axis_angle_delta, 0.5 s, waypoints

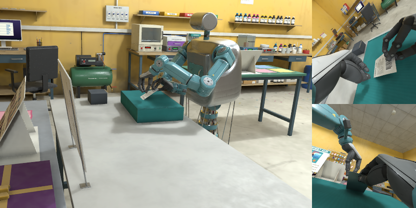R 474 107 138, 86 35 -37, 47 -25 85, 0, tips 16 41 124, 22 51 126, 5 55 125. L 553 148 142, 4 -5 -100, -56 83 -7, 4, tips 15 -37 125, 21 -56 125, 4 -57 125. Base. Camera 1167 1865 568, -36 -89 -27, -93 36 5

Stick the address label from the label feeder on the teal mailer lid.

right position: -0.8 0.1 -1.5; rotation: 0.01 -1.00 0.00 1.2; gripper: 0.0; thumb: 0.3 1.0 -0.3; index: -0.1 -0.9 -0.3; middle: 0.0 -0.2 -0.1
left position: -0.3 -3.0 -1.5; rotation: -0.03 0.03 -1.00 1.0; gripper: 0.5; thumb: 0.0 0.0 0.0; index: 0.0 -0.1 0.0; middle: 0.0 0.0 0.0
